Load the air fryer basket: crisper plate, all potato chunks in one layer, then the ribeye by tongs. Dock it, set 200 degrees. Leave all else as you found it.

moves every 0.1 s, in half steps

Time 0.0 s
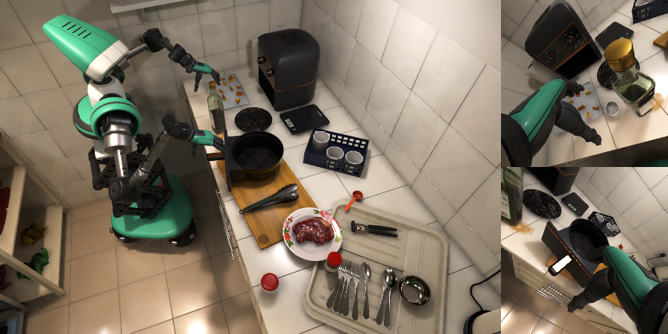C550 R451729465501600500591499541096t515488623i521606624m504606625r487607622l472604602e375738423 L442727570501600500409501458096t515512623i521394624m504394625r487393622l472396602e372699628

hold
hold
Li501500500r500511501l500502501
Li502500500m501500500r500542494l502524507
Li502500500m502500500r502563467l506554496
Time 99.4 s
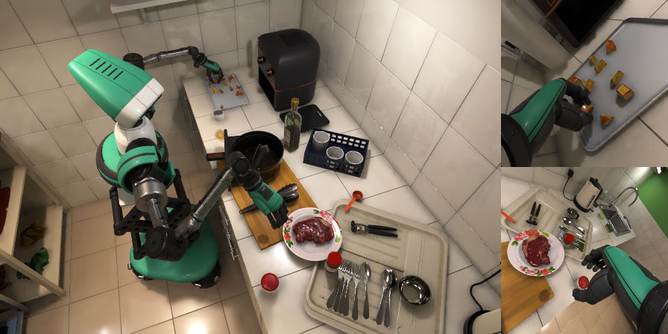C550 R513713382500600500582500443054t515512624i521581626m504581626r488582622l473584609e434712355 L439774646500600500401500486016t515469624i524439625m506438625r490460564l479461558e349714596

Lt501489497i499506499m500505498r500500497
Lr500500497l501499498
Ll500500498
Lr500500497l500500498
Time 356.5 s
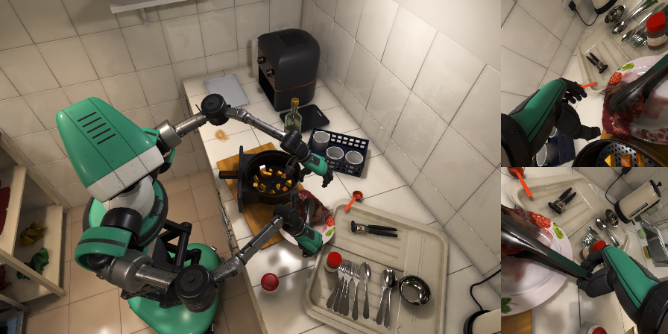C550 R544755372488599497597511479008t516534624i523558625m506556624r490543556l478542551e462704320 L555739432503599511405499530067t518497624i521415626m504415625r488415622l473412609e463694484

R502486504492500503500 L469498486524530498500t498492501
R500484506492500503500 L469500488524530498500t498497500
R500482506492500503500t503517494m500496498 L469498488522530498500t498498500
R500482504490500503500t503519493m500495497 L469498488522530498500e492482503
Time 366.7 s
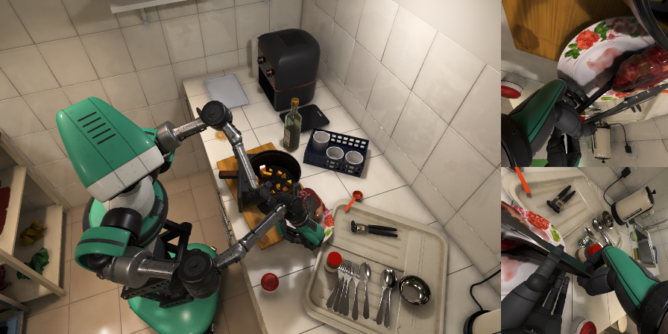C550 R544749373484598487597512477000t517540623i522553624m505546620r490543556l478542551e464700328 L546752391598513483517406529050t515491624i521426626m504426625r488426622l473420610e466688469

Li500506500m500505500r500505500l500503500
Li500506500m500505500r500505500l500503500
Li500504500m500505500r500505500l499503500
Li500501499m500505500r500505500l499503500
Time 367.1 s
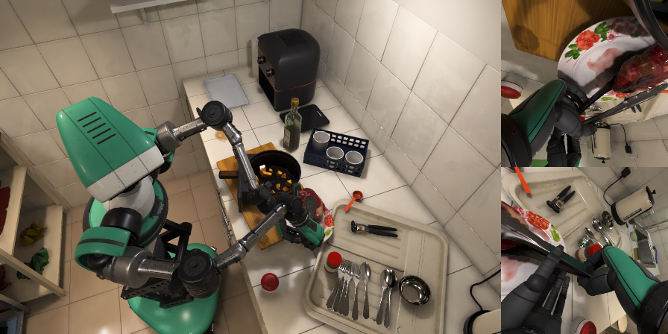C550 R544749373484598487597512477000t517540623i522552624m505546620r490543556l478542551e464700328 L546753391598513483518406529045t515491624i521430626m504433625r488432622l472423610e466688469

Lm500505500r500505500l500503500
Rt499517494i498486494 Lt500495500i500504499m500500499r500505500l500505500
Lt501484499i500509499m500502499l500510500
Lt501475497i500513498m500505498l500510500
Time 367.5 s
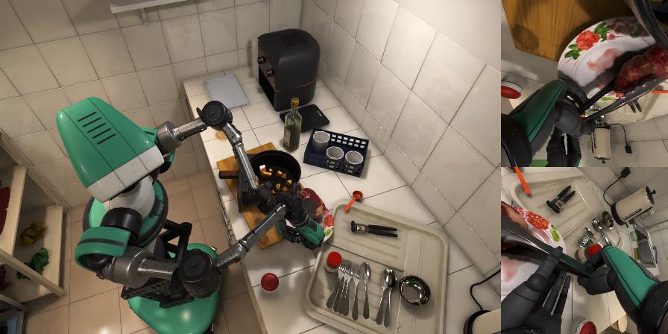C550 R544749373484598487597512477000t517540623i521552624m505546620r490543556l478542551e464700328 L546753391598513483518406529039t515487624i521432625m504434625r488437622l472430610e466688469

Lt501475496i499515496m500506498r500505498
Lt500481496i499515495m500506498r500504499
Rt498517493i499486494m500498500 Lt501478495i499520494m500510498l500506500
hold
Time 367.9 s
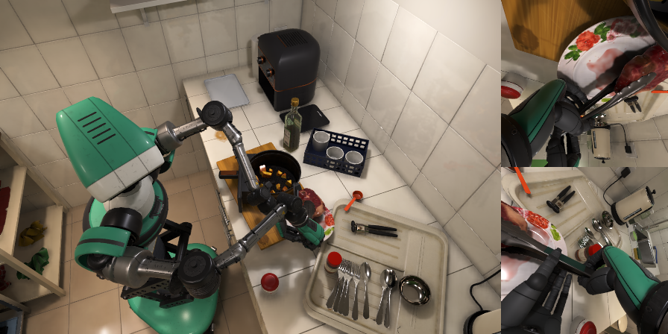C550 R544749373484598487597512477000t516541623i521551624m505546620r490543556l478542551e464700328 L546753391598513483518406529029t516480624i520435625m504437625r487439621l472437610e466688469

Lt501477494
Lt501476494r500503499
hold
hold
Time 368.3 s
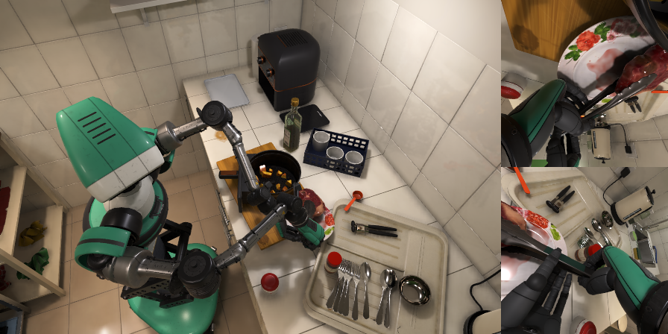C550 R544749373484598487597512477000t516541623i522551624m505545620r490543556l478542551e464700328 L546753391598513483518406529028t515481624i521437626m504438625r487440621l472441610e466688469

hold
hold
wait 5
Lt500475493l500501500
hold
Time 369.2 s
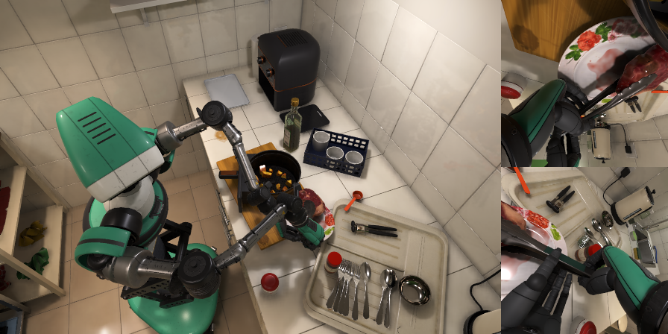C550 R544749373484598487597512477000t516541623i522551624m505545620r490543556l478542551e464700328 L546753391598513483518406529028t515481624i521437625m504439625r487440621l472442610e466688469

hold
hold
hold
Rt497517493i497486493
hold
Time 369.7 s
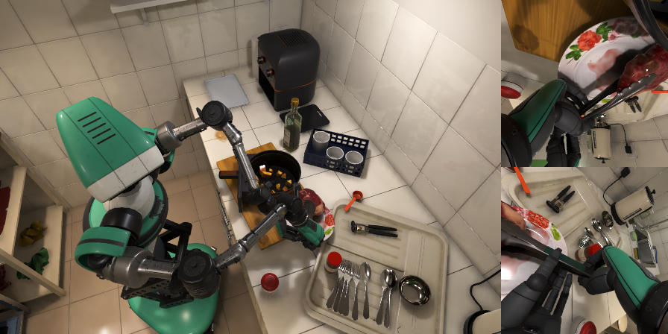C550 R544749373484598487597512477000t515541623i521551624m505545620r490543556l478542551e464700328 L546753391598513483518406529028t515481624i520437625m504439625r487440621l473442610e466688469

hold
Ri502486494
Rt498517493
hold
Rt497516493
hold
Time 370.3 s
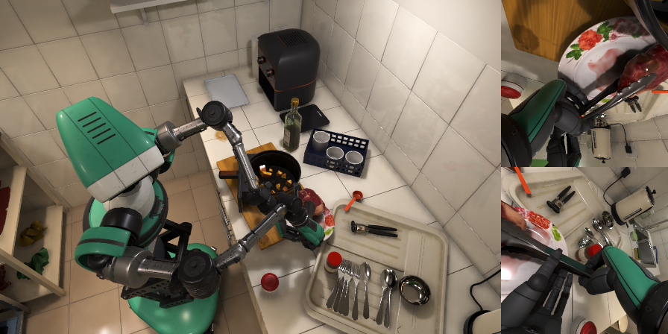C550 R544749373484598487597512477000t514541623i519550624m505545621r490543556l478542551e464700328 L546753391598513483518406529028t515481624i520437626m504438625r488440621l473442610e466688469

hold
Lt500476494m501508497r501501500
Rt496516493
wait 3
Rt495516493
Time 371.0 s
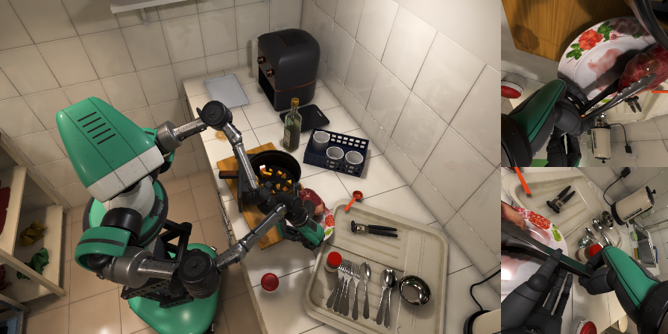C550 R544749373484598487597512477000t514541623i519550624m505545621r490543556l478542551e464700328 L546753391598513483518406529028t515481624i520437626m504438625r488440622l473442610e466688469

hold
hold
hold
hold
hold
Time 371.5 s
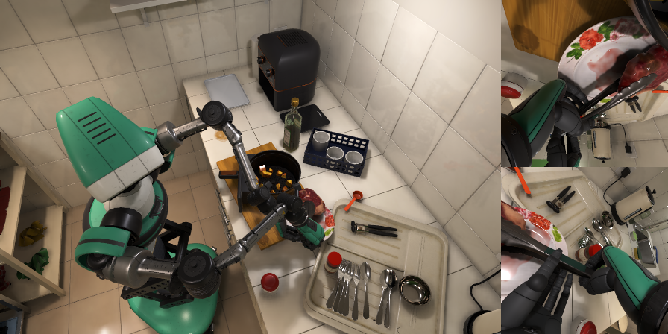C550 R544749373484598487597512477000t514541623i519550624m505546621r490543556l478542551e464700328 L546753391598513483518406529028t515481624i520437626m504438625r488440622l473442610e466688469

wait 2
Rt494516493
hold
Ri501486493
hold
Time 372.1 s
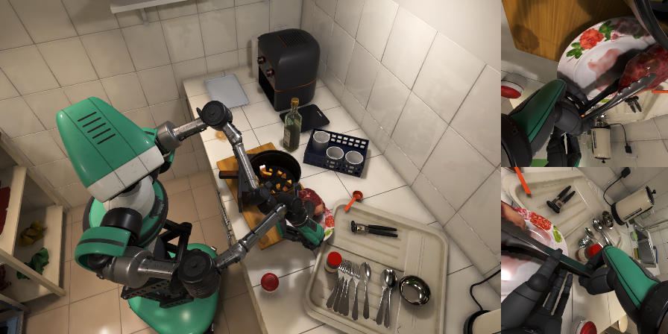C550 R544749373484598487597512477000t514541623i518550624m505546621r490543556l478542551e464700328 L546753391598513483518406529028t515481624i520437626m504438625r488440622l473442610e466688469

hold
Rt495517493i502485493
hold
hold
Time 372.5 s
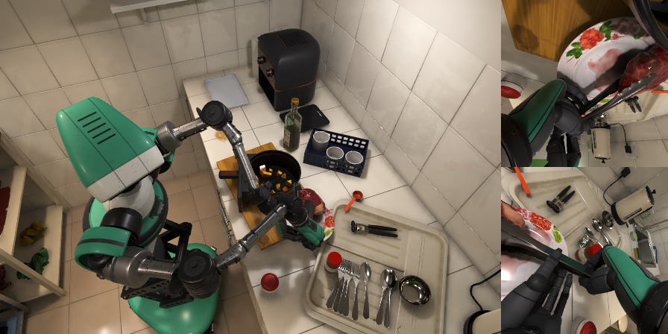C550 R544749373484598487597512477000t514541623i520550624m505546621r490543556l478542551e464700328 L546753391598513483518406529028t515481624i520437625m504438625r488440622l473442610e466688469

Ri500487494m500497499
hold
Ri497489495
Rt495518492i494493497
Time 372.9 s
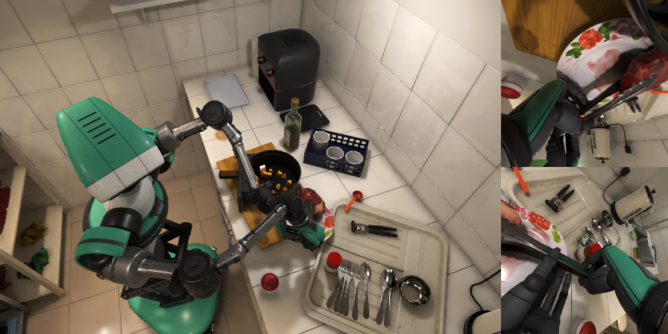C550 R544750372484598486596512477000t514541623i526550624m505545621r490543555l478542551e464700328 L546753391598513483518406529028t515482624i521438625m504439625r488440622l473442610e466688469

Ri495491495
Ri497489495
hold
hold
Rt496518492i498488494
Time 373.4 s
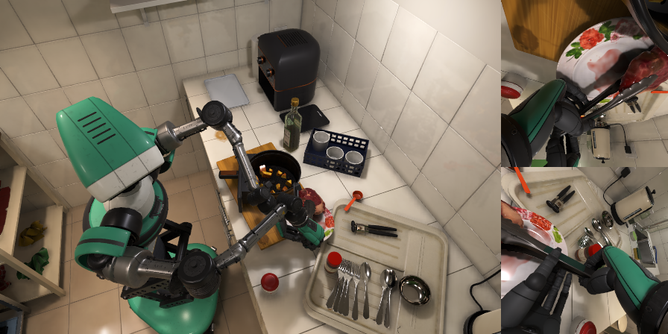C550 R544749373484598487597512477000t513541623i521549624m505546621r490543556l478542551e464700328 L546753391598513483518406529028t515482624i520438625m504439625r488440622l473442610e466688469

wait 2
Rt498509497i499494498m500498499
Rt499500500i500501500m500499500
Rt500499500m500501500
Rt500499499i500501499m500502500
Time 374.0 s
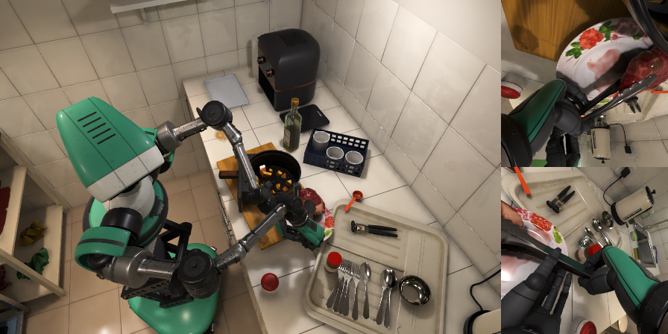C550 R544749373484598487597512477000t514539624i522551624m505546621r490543556l478542551e464700328 L546753391598513483518406529028t515481624i520438625m504439625r488440621l473442610e466688469

Rt499499499i500502499m500504500
Rt499498500i500502500m500504501
Rt499491501i500512502m500513503r500499504l500499503
Rt501488501i501517501m500517503 Lt501475494m500508496r499500500
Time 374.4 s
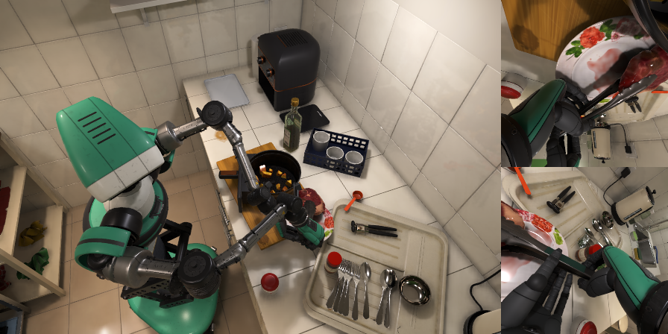C550 R544749373484598487597512477009t514533624i522559625m505555623r490542558l478541552e464700328 L546753391598513483518406529028t515481624i520438625m504439625r488440622l473442610e466688469

Rt501491501i501513501m501515503r500498507l501498506
Ri501505500l500499503
Rr499500504l500500503
Rm501502500r500500503l500500502
Rt500499500r500500503
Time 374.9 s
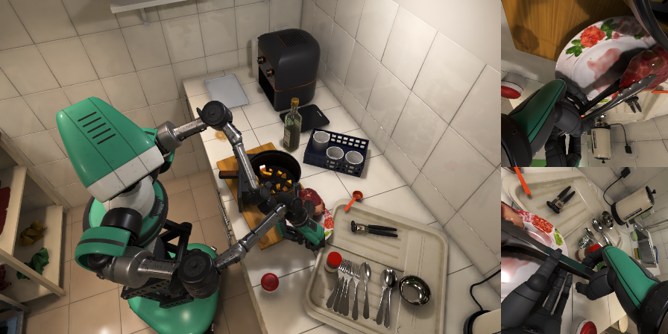C550 R544749373484598487597512477026t515526624i523568625m506567625r490541564l478540558e464700328 L546753391598513483518406529028t515481624i520438625m504439625r487440622l473442610e466688469

Rr500499503
Rr500499503l501500501
R500498500
R500494502500500502500
R500488504l500499501
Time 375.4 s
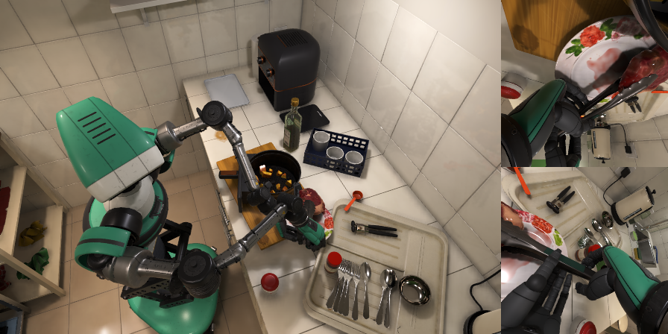C550 R544749373484598487597513477027t515526624i523568625m506568625r490540567l479540559e464700328 L546753391598513483518406529028t515481624i520438625m504439625r487440622l473442610e466688469

R502480504 Lr501504499
R504474504498500502500
R502476504r500500499
R502482504500498502500
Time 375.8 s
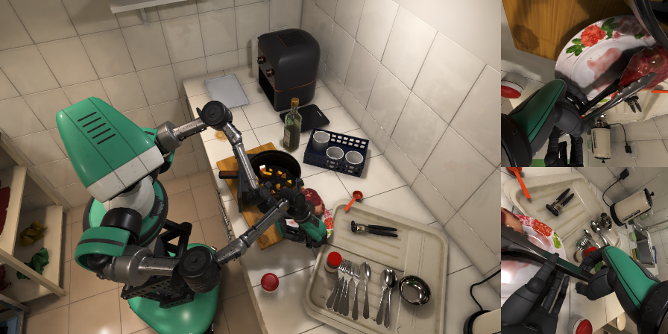C550 R545744374482598487596514477027t515526624i523568625m506568625r490540568l479539560e464699331 L546752391598513483517406529028t515481624i520438625m504439625r488441621l473442610e466688469

R502488502
Rr500500499
hold
hold
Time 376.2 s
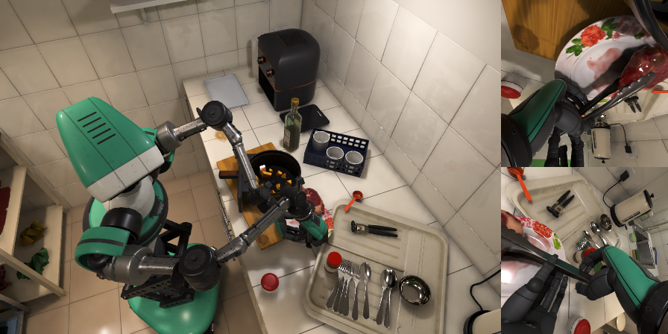C550 R545743374482597487596515478027t515526624i523568625m506568625r490540566l478539560e464698332 L546753391598513483518406529028t515481624i520438625m504439625r488441621l473442610e466688469

hold
Rt500503500i500499500m500498500
Rt500505500i500496500m500495500
hold
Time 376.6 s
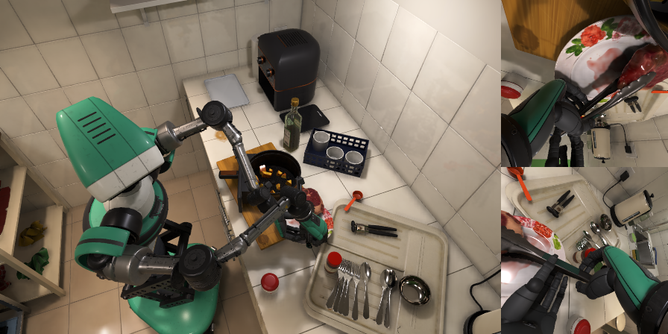C550 R545743374482597487596515478023t515528624i523566625m506566625r490540566l478539560e464698332 L546753391598513483518406529028t515481624i520438625m504439625r488441621l473442610e466688469

Rt500504500i500496500m500495500
Rt500504500i500496500m500495500
Rt500499500i500501500m500495500
Rt501505498i500499499m500498499
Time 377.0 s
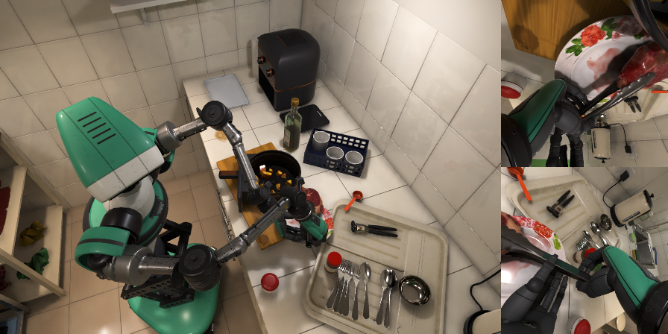C550 R545743374482597487596515478017t515530625i523563625m506561626r490540566l478539560e464698332 L546753391598513483517406529027t515481624i520438625m504439625r488441621l473442610e466688469

Rt502516495i499494498m500495497r500500498l501501498
Rt503525491i499489497m499492495r500500497
Rt503525491i499489497m499490496r500500497l501500497
Rm499490496r500500497l500500497
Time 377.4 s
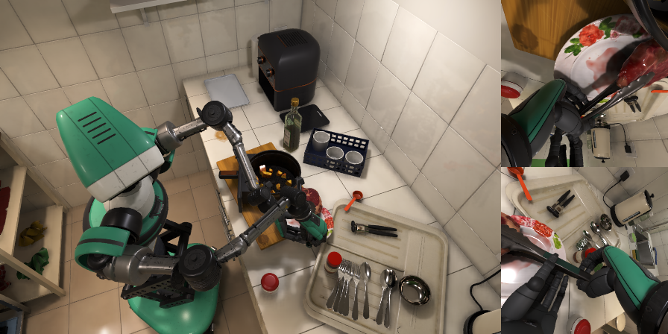C550 R545743374482597487596515478013t515533624i524562625m506560624r490540563l479539557e464698332 L547752391598513483517406529027t516481624i520438625m504440625r488442621l473442610e466688469

Rr500500497 Lt499475494i500517494
Rt502523491r500500497l500500498
Rr500500497l501501498
hold
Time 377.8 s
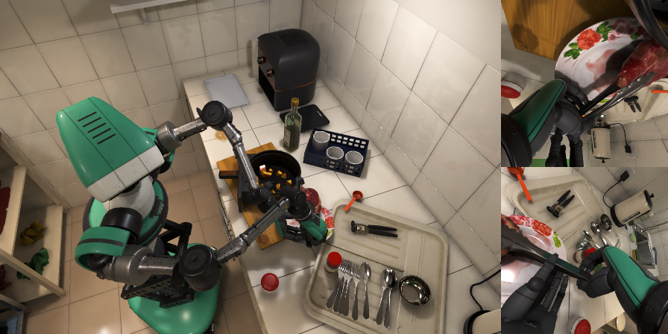C550 R545743374482597487596515478012t515533624i524562625m506560625r490540560l479540554e464698332 L547752391598513483517406529027t516481624i521438625m504440625r488442621l473442610e466688469

Rr500501497l500501498
hold
hold
Ri498489496r499501499l500501498
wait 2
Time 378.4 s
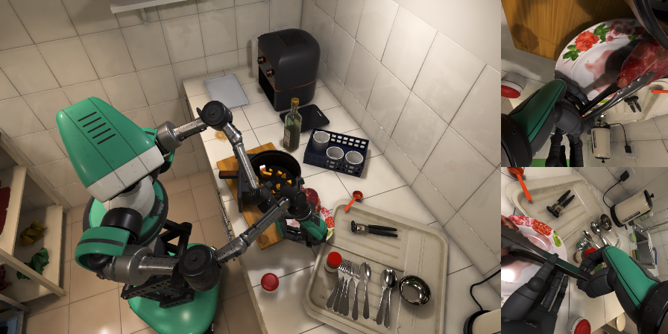C550 R545743374482597487596515478012t515533624i523561625m506560625r490541557l478542551e464698332 L547752391598513483518406529027t516481624i521438625m504440625r488442621l473442610e466688469

Rr500502499
hold
hold
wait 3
R497502484508500499500 L495500488508500499500
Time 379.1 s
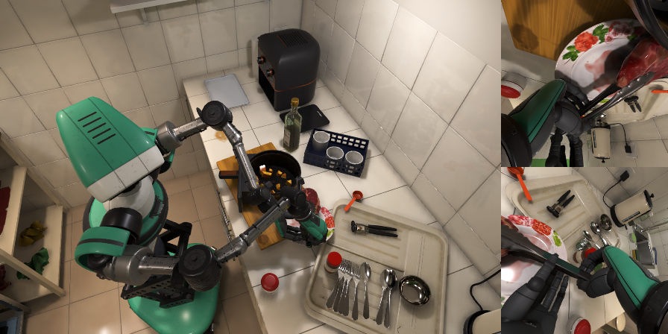C550 R545743374482597487596515478012t515533624i523561625m506560625r490543556l478542551e464698332 L547752391598513483517406529027t516481624i521438625m504440625r488442621l473442610e466688469

R493508466516502497500 L492502475516500497500
R490514447522502496500 L489502457524500496500e508502445
R489514437528500496500e473514412 L490498449530500496500e509510439
R491502441532500495500 L490484451532500495500e507514443
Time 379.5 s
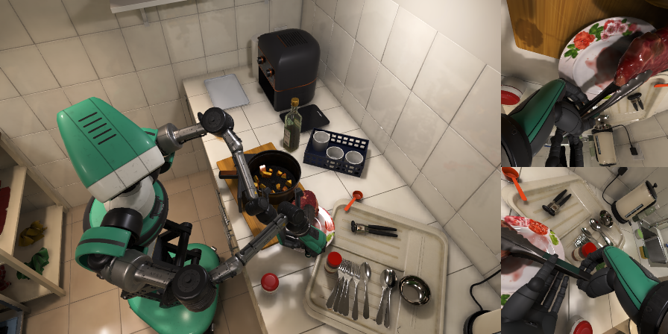C550 R544746366485599501597515480012t515534624i523561625m506560625r490543556l478542551e460701317 L545753383598514485516402515026t517480624i521438626m504440625r488442621l473442610e467689459

R494484448534500495500 L493462460534500493500t497477494i499518493r500501500e502504446
R495458464534498495500t501522492 L494432476534498493500
R496436478534498495500 L495406490536498493500t495480494m500506497r500502499
R486424499532496497500 L487392511534496493500
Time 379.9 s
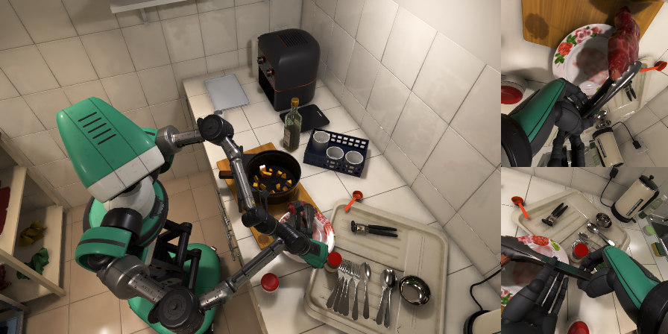C550 R544737359489596524598515485011t515534623i523561624m506559624r490543556l478542551e454702305 L544741378598513489512401491024t517476624i521435626m504439625r488443621l473442610e466686449

R472428522528494498500 L472400530530494494500
R454450550518494499500 L452428556518494497500t495482495m501508496r500501500e473444536
R440472573506494502500t502521492i498489496m500491496 L438462575506494500500e473450566
R433484586498494502500i498487495m500494497 L431482586500494500500t493482496i500521492m501506498r500501500e474462580
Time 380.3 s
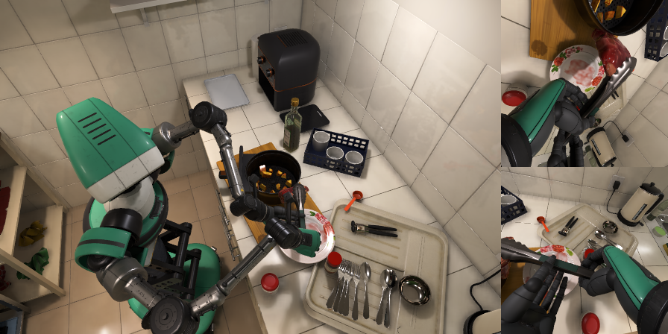C550 R535727368489592536598516491001t514540622i523560624m506552621r490543556l478542551e452701301 L535727387599512494511403479024t518476624i521435626m504440624r488444621l473442610e461675456

R433486588496496502500t502516494i498487496m500497499 L431488588496492500500e472470582
R435490585494496502500 L431494588496492500500e469476585
R437488585490494501500i499488496m500497499 L435496585494494502500e465484587
R450484582482494501500t501517493i499489496m500497499 L446498579484496503500e463498591
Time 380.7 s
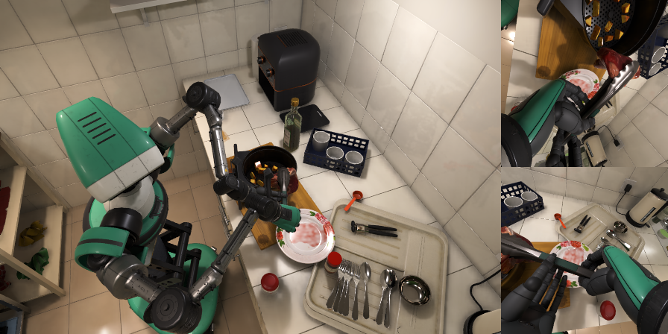C550 R522724386487594531599516493000t515541622i522557624m506550621r490543556l478542551e454697306 L522725405599511497511402485025t516479624i522436626m504441625r488445621l473442610e454670475

R466482577474496504500 L461502569474496504500t494479494r500501500
R485482563468498503500m500497499e525452586 L480506554470496504500
R496482550466498503500i498488496 L493510539470498504500
R502482544468498503500 L498512528470500504500t497476494i498517493m500504498r500501500
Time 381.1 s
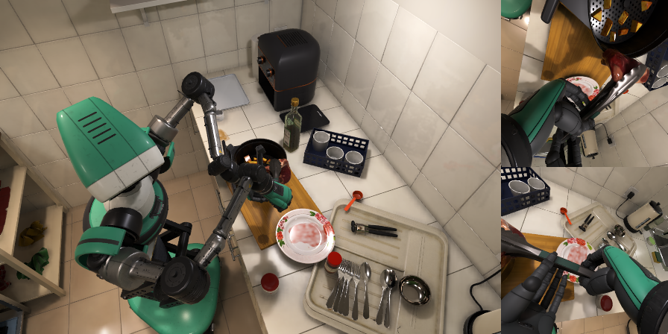C550 R517721398485598510598516491000t514541622i523557624m506549621r490543556l478542551e458688322 L517725417599512496512401506025t514481624i523439625m505442624r488445621l473442610e447675493

R501484542468500503500 L498514524468500505500
R501488540468500501500t502517493i499488495 L498516520470500504500
R499492536468498501500m499497499 L498514520472500502500
R500496530472498500500 L499512514472500502500t495479494i498520492r500502499
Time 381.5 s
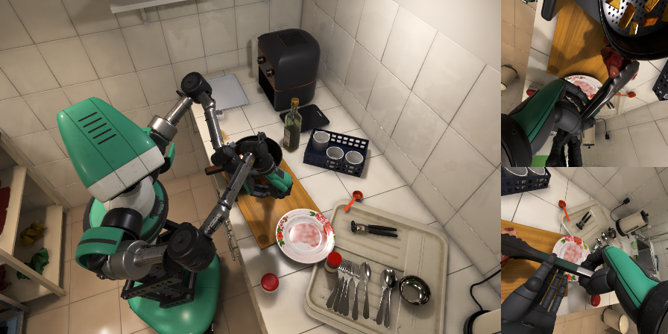C550 R518719405483598487598515488000t515541622i523556625m506549621r490543556l478542551e460683340 L517728422599513494514405529025t516479624i522437626m504441624r488446621l473442610e443683505

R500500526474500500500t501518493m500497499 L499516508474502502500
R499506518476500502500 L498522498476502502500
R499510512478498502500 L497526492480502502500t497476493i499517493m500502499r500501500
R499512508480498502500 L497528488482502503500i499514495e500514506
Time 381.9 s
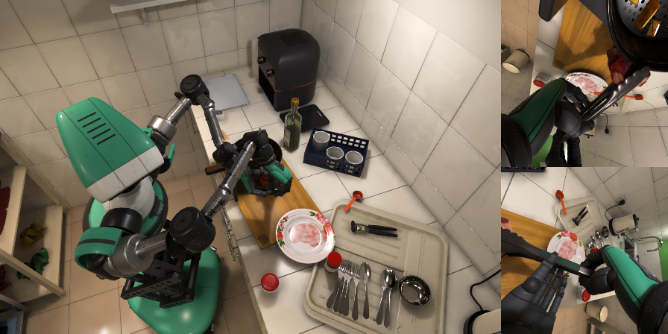C550 R518720407482594470598514484000t514541622i523556624m506549622r490543556l478542551e459683352 L517731423599511491514412546026t512484624i522443624m504444623r488447620l473442610e440690510

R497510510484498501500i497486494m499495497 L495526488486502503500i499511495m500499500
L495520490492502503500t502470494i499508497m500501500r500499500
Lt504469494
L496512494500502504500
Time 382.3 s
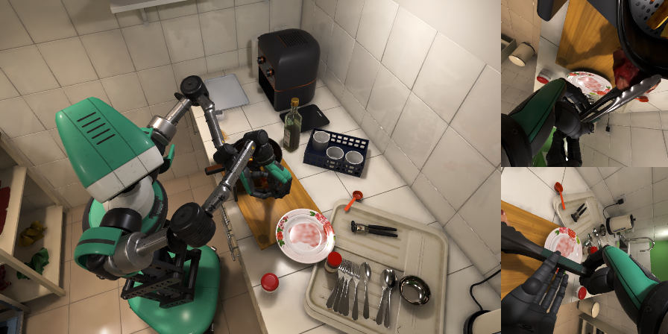C550 R518722406481591463598513483000t513542622i522556624m505550622r490543556l478542551e459683355 L517733422599511490514416552027t510487624i521446623m504445623r488446620l473442610e440692511

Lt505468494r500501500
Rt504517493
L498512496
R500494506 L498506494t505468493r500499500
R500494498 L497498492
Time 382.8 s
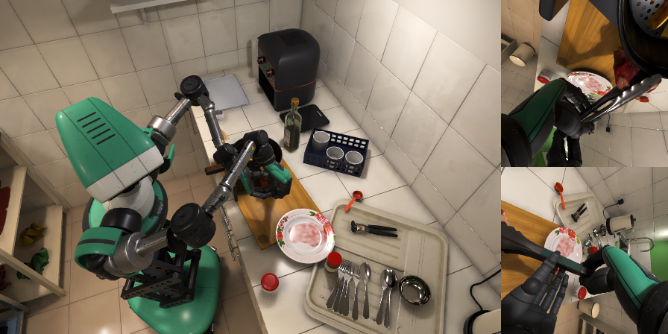C550 R518722406482591463598513483000t513542622i522556624m505550622r490543556l478542551e459683355 L517732422599511490515416552026t511486624i522446623m504445623r488446621l473442610e440691511

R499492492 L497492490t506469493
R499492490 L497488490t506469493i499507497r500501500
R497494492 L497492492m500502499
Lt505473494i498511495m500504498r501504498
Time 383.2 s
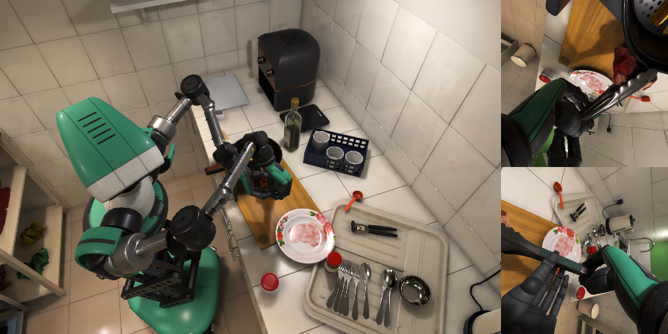C550 R518721404482591463598513484000t514542622i522555624m505549622r490543556l478542551e459683352 L517730421599512490516416552025t513482624i522441625m504442624r487444622l473442610e440690510

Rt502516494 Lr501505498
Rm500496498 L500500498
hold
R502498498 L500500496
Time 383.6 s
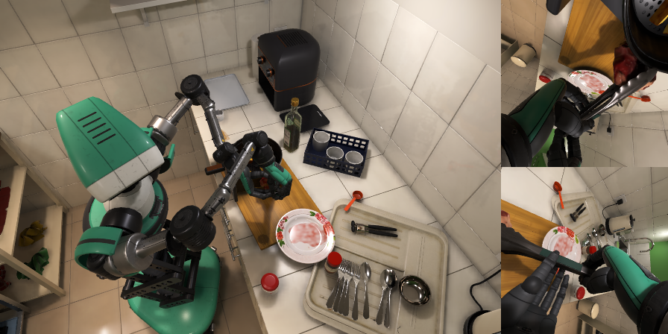C550 R518721404482591463598513484000t514543623i522555624m505549622r490543556l478542551e459683352 L517730420599512490516416551025t513482624i520442624m504443624r488445621l473442610e440690510

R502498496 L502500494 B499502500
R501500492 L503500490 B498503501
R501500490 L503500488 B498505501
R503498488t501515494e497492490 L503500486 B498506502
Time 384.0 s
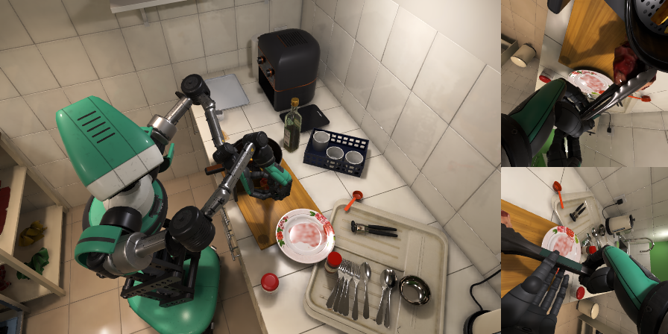C550 R518721403482591463598513484000t514543623i522555624m505549622r490543556l478542551e459683352 L517730420599512490516416551025t513482624i520442624m504443624r488445621l473442610e441689510

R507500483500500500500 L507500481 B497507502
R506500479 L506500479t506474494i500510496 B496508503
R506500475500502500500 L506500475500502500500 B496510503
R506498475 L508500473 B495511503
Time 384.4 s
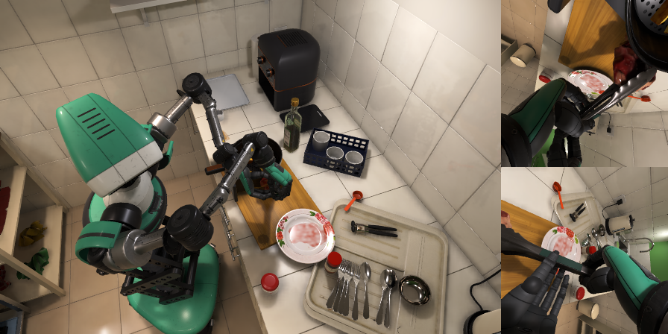C550 R518721403482591463598513484000t514543623i522555624m505549622r490543556l478542551e458682353 L517730420599512490516415551025t514482624i521442624m504443624r488445621l473442610e443688510

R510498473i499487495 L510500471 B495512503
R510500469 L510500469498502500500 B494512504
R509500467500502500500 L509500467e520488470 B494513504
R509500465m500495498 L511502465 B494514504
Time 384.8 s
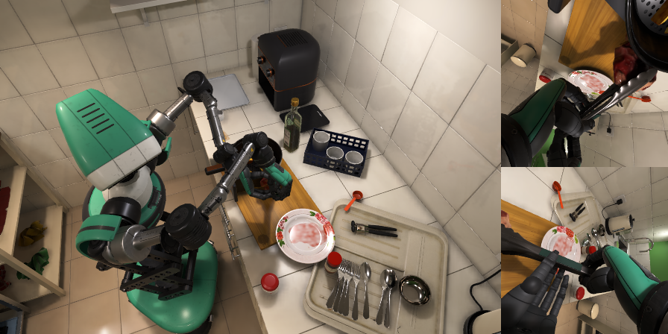C550 R518721403482591463598512484000t515543623i524555624m505549622r490543556l478542551e457682353 L517730420599513490516416551025t514482624i521442624m504443624r488445621l473442610e444686510

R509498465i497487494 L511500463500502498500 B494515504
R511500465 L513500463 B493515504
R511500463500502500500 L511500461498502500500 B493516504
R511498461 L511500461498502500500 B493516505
